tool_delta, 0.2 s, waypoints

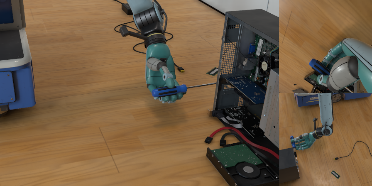R 92 481 918, 36 2 -93, -8 100 -1, 18, tips 19 39 148, 26 75 149, 5 74 149, -15 71 144, -33 71 130. Camera 573, 1 47 88, 100 -3 0

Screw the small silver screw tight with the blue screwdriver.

R502500499500500500485t498518494i499490497m500493497r500498499l500500500
